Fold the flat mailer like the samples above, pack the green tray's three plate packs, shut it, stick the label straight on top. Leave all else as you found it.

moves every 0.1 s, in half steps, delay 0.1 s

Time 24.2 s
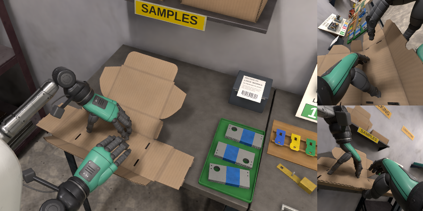C545 R472656361525566570550429549067t511502624i521584625m504584625r488585622l472587609e501664250 L465667387501600501401501514096t514513623i521393624m503394625r488393622l472396602e389646336

R521492545510494500500t505513501 L498524498
R515498534t506515501 Lt502500500m501500502
Rt507517501
Rt507517500 Lm502501502
Rt505515500 Lt499500500
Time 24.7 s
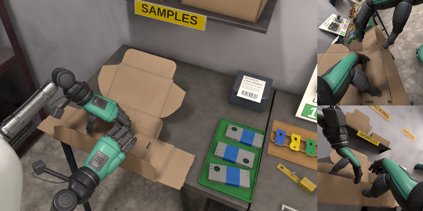C545 R475654367522563575549427547062t515507625i521584625m504584625r488585622l472587609e504663254 L465668387502600501401502514096t516512623i521395624m503393625r488393622l472396602e388646335

Rt504512499 Lt499500500
Rt503509499
Lm502502502
R509510486496494503500t501505500
R514522456488484511500t500504500
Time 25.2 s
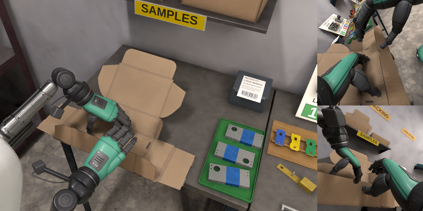C545 R475654367522563575549426547055t517514624i521584625m504584625r488585622l472587609e504663254 L465668388502600501401502513096t515512623i521395624m503393625r488393622l472396602e388646335

R530534439479476517500t499501500
R552538443477472517500t498498500e591480426 Lm502503501
R570536453477470517500t497497500e611464435
R580532461477470517500t497496500e619448443 Lm502503501
R580518472477472515500t498495500e618434458
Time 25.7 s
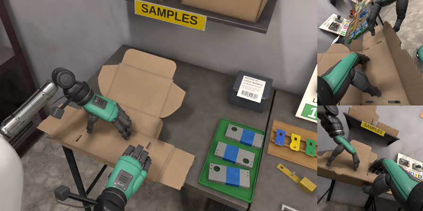C545 R485662353497576565544443569054t517515624i521584625m504584625r488585622l472587609e521659239 L465668388502600501401502513096t515512623i521395624m504393625r488393622l472396602e388646335

R579500486478472513500t499495500
R563480508481476508500
R537470531487478505500
R510466547490476502500 Lm502503502
R497468556490472500500
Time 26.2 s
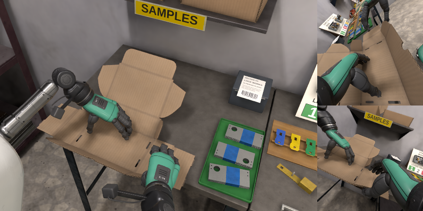C545 R499660354479584550531458585061t515508624i521584625m504584625r488585622l472587609e546644236 L465668388502600501401502513096t515512623i521395624m504393625r488393622l472396602e388646335

R482472555490470500500
R470476551488468500500
R457484541489468498500
R449490531489470498500t501503500
R445500519491474498500
